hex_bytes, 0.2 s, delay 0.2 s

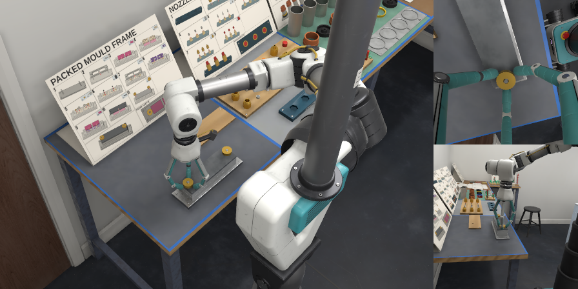R -75 1318 930, 0 100 0, -4 0 -100, 30, tips 0 -20 198, 21 9 199, -18 12 199. Base. Camera 2182, 0 78 63, 100 -1 0

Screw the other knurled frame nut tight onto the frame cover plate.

800800800800800800F808008AB7D974F79F7B88B87917B8800800800
